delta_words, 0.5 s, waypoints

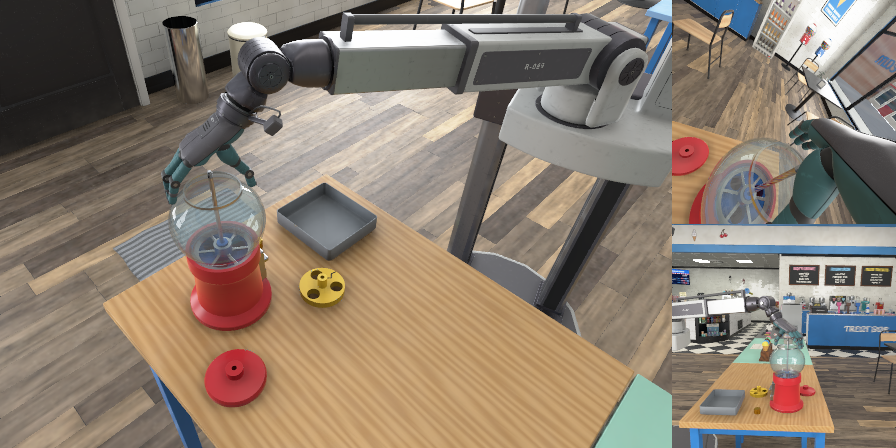R -193 533 641, 1 100 -2, -92 0 -39, 93, tips 15 -21 116, 21 114 112, 4 115 117, -13 115 114, -28 109 93. Base. Camera 835, 2 68 73, 100 -3 0

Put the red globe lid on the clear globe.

R up 20t500500500i500500500m500501500r500501499l500503497
